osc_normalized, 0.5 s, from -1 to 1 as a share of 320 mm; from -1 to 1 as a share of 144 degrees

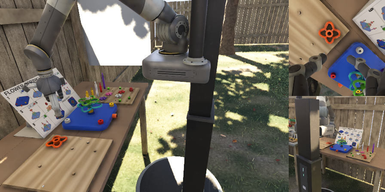R 551 296 159, -1 -1 -100, 75 -67 0, 51, tips 0 -38 176, 30 125 157, 0 36 178, -30 124 157. Base. Camera -105 833 559, 32 -84 -43, -94 -33 -5

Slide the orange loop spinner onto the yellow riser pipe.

[0.010, 0.157, -0.268, 0.001, 0.000, 0.004, 0.33, 0.000, 0.000, 0.000, 0.000, 0.000, 0.000, 0.000, 0.000, 0.000, 0.000, 0.000, 0.000, 0.000, 0.000, 0.000]
